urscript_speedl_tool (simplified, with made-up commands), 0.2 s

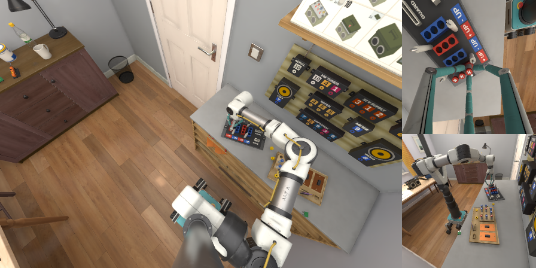R 210 977 487, -3 100 -1, -99 -3 -14, 23, tips 0 -18 199, 16 9 200, -15 9 199. Base. Camera 1047, 0 92 40, 100 0 0

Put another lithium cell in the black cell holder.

speedl(in_tool([0.029, -0.024, -0.141, -0.01, 0.00, -0.04]), a=5)
rq_move(215)
set_thumb([0.000, -0.008, 0.000])
set_index([0.009, 0.005, 0.000])
set_middle([-0.009, 0.004, 0.000])
set_base([0.000, 0.000, 0.00])
